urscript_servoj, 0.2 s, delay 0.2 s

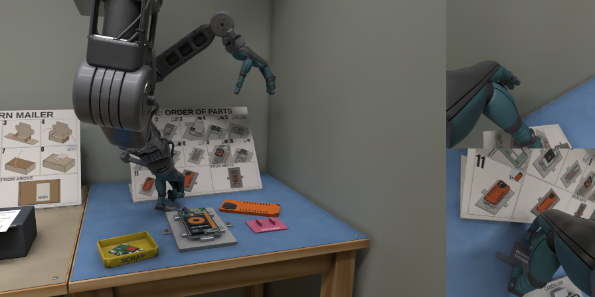R joints -12 8 -71 82 -28 -38 31, 113 143 6, -1 0 -100, 58 82 0, 30, tips 16 15 107, 16 78 108, 6 43 74, -10 40 66. L joints -11 19 -8 139 6 -89 20, 402 220 329, 0 0 -100, -100 0 0, 96, tips 15 12 123, 21 -106 124, 4 -106 125, -13 -107 122. Torso joints 589. Base. Camera -23 -805 368, 30 93 -20, 95 -30 1
servoj([-0.2061, 0.1371, -1.2457, 1.4377, -0.4865, -0.6561, 0.5453]) # right
rq_move(174) # right
set_thumb([0.016, 0.015, 0.107]) # right
set_index([0.016, 0.078, 0.108]) # right
set_middle([0.006, 0.043, 0.074]) # right
set_ring([-0.010, 0.040, 0.066]) # right
servoj([-0.1956, 0.3314, -0.1431, 2.4346, 0.1085, -1.5506, 0.3417]) # left
rq_move(0) # left
set_thumb([0.015, 0.012, 0.123]) # left
set_index([0.021, -0.106, 0.124]) # left
set_middle([0.004, -0.106, 0.125]) # left
set_ring([-0.013, -0.107, 0.122]) # left
set_torso([0.589])
set_base([0.000, 0.000, 0.0000])

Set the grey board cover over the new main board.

servoj([-0.1970, 0.1269, -1.2434, 1.3959, -0.4875, -0.6255, 0.5489]) # right
set_thumb([0.016, 0.015, 0.108]) # right
set_index([0.016, 0.079, 0.108]) # right
